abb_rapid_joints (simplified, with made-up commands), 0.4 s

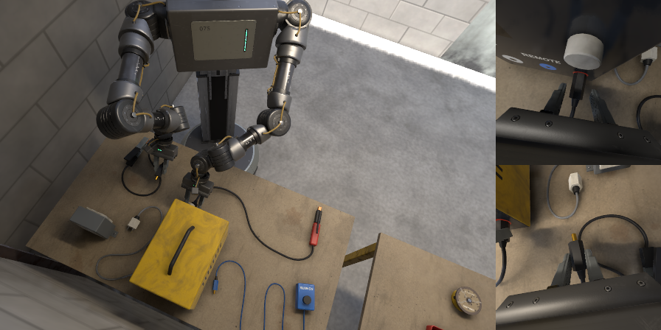R joints 91 13 -144 131 -77 -52 62, 425 -285 92, 48 -23 -85, -43 -90 0, 25. L joints 58 -11 -74 60 -50 -50 -84, 581 -165 80, 45 -27 -85, -52 -86 0, 45. Torso joints 839. Base. Camera 970 -104 1238, -41 14 -90, 14 99 9
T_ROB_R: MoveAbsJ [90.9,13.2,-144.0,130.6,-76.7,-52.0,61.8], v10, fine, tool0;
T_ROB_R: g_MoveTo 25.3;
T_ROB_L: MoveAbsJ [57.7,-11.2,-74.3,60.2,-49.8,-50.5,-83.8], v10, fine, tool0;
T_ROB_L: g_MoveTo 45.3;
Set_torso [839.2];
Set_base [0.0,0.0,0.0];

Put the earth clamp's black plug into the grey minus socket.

T_ROB_R: MoveAbsJ [92.2,11.0,-140.6,127.4,-76.0,-46.9,59.5], v80, fine, tool0;
T_ROB_R: g_MoveTo 0.0;
T_ROB_L: MoveAbsJ [56.4,-1.3,-65.3,75.8,-64.7,-55.7,-75.3], v200, fine, tool0;
T_ROB_L: g_MoveTo 51.3;
